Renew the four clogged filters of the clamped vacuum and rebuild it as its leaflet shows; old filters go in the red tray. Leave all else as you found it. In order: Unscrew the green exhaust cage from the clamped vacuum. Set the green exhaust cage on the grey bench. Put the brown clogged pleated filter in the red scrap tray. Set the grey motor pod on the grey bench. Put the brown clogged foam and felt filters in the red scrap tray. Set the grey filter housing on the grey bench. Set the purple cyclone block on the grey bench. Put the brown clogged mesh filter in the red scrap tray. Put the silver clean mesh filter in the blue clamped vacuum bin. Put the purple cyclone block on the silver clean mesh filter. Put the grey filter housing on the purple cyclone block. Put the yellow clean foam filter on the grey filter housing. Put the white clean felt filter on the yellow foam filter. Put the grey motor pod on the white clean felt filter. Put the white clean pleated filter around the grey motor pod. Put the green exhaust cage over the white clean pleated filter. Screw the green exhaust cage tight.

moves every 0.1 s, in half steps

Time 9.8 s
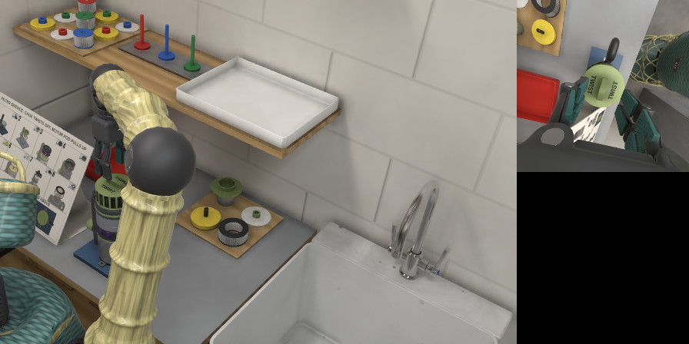C536 R431739570500600500441500419056e473656460

R500530500e507502508
R500538500500498500500e507504510
R500538500e503504510
R500528500e502502508
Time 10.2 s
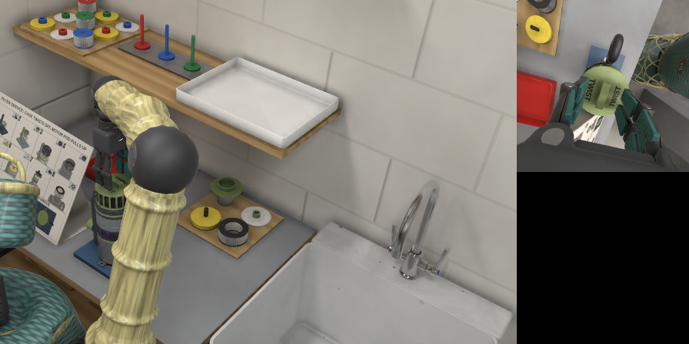C536 R431747570500600499442500419056e474657462

R500518500e500500504
R500510500e500500502
hold
hold
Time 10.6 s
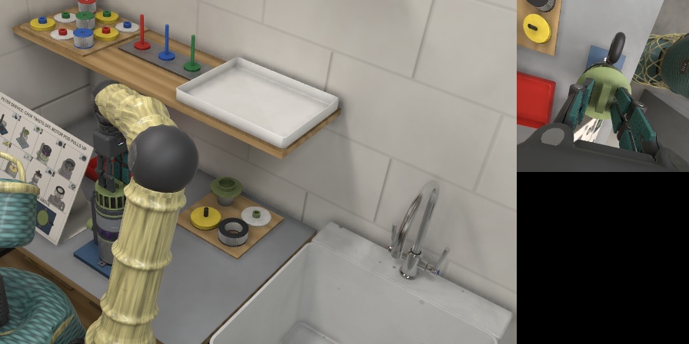C536 R431749570500600500442500419040e474657463

R498500500500500500466
hold
hold
hold
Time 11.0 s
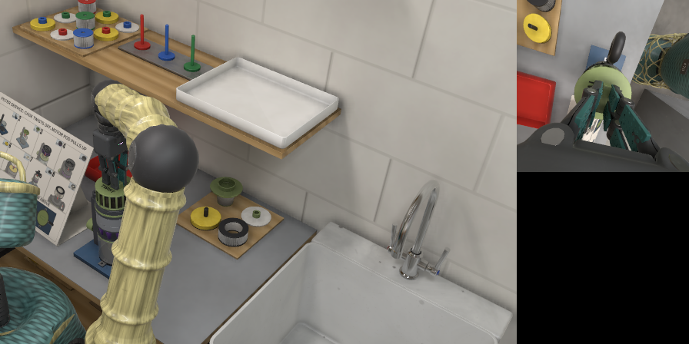C536 R431749570500600500442500419013e474657463

R500498500500494500500
R500500500500458500500
R500500500500418500500e580526529
R500500500498400502500
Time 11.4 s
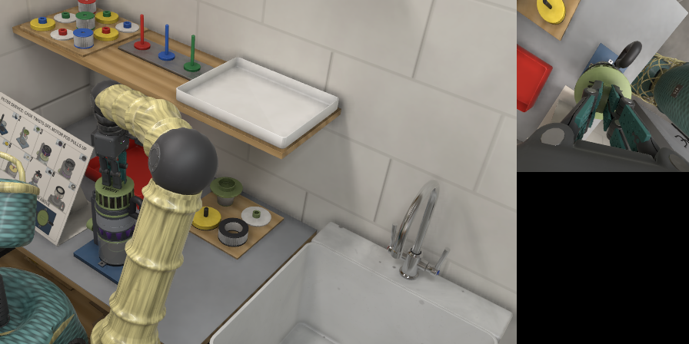C536 R431749570501600500469501405013e482660466

R498500500498396502500e593540544
R498500500498396502500e591544546
R498500500498398502500e583548547
R498500500498400502500
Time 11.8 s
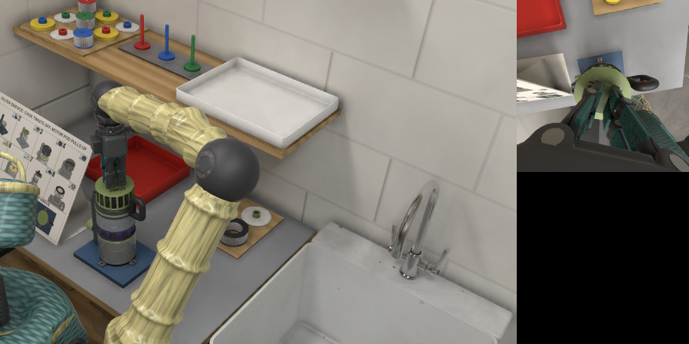C536 R431749570501600501554501416013e501668474

R498500500496400502500e567552548
R498500500496400502500
R498500500496398502500e557554550
R496500500496398502500
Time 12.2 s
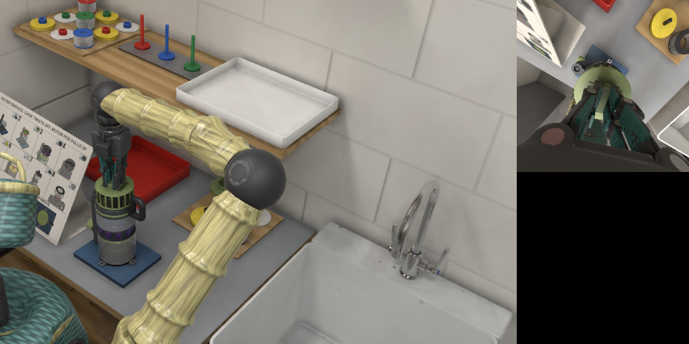C536 R431749570501600502597500478013e514679484

R496500500496400502500e547556549
R496500500496400500500
R496500502494398500500e535554548
R496500502494398500500
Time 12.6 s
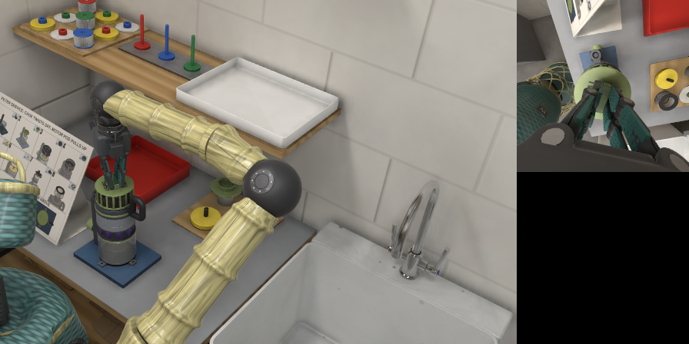C536 R431749570500600502590499544013e524690493

R496500502494406500540e525550544
R498502500498444500540
R498504500498482500540
R498500498498496500528
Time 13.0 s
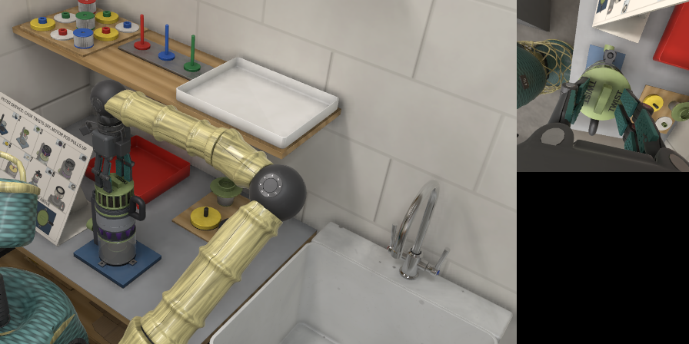C536 R431749570500600500562500579059e527697498

hold
hold
R498500500500508500500
R498498500500544500500e487478485
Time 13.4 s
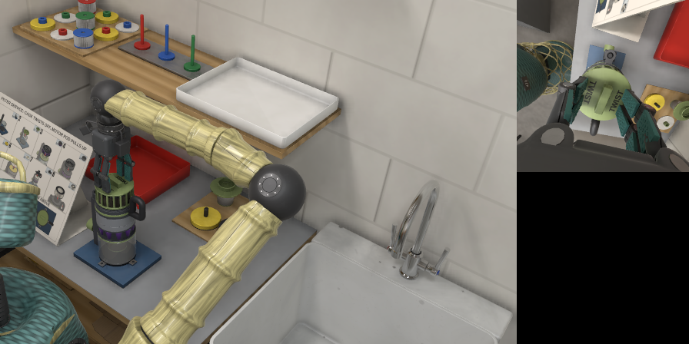C536 R431749570500600500567500574060e527697498

R500498500500582500500e478460469
R500496498502600500500e470450460
R500496500502602498500
R500496500500602498500e460448459
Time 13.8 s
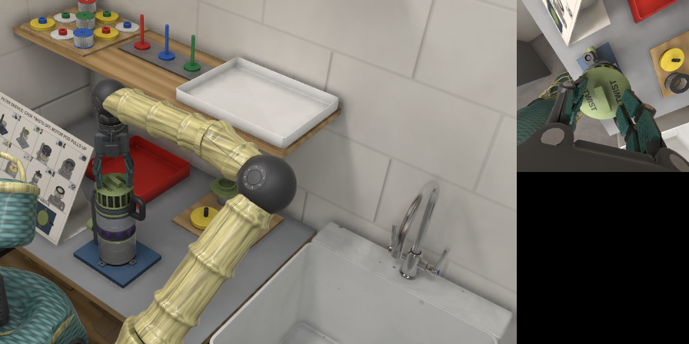C536 R431748570500600500600500508060e521686490

R498498500500602500500
R500498500502600500500e455452457
R500498498502600498500
R500498500502600498500e445452457
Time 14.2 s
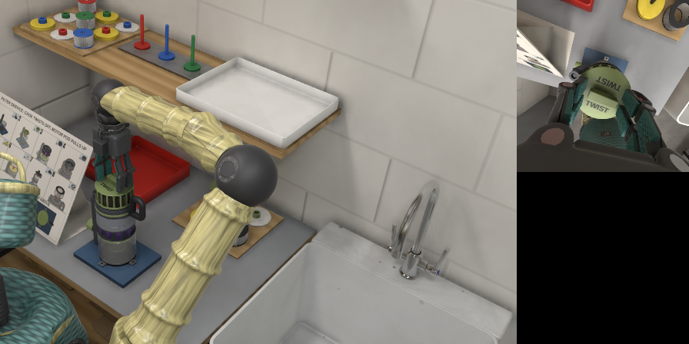C536 R431748570500600500576500436060e510675481

R498498500502602500500
R500500500502602500500e434454458
R500500498500600498500
R500500500500600500500e422458459
